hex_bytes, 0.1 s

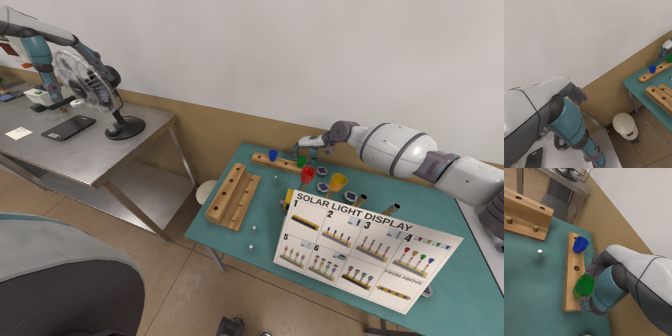R 258 612 593, 0 100 0, -71 0 70, 40, tips 21 29 153, 34 91 155, 9 87 154. L -462 194 476, 0 100 0, -35 0 -94, 119, tips 21 14 152, 30 -130 154, 6 -130 154. Base. Camera 691, 0 75 66, 100 0 0

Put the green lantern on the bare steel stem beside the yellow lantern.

7FF80074E800800800CBA8008008008017EB8028007EF7FE800800800800800800000800800800800800800800800800800800800
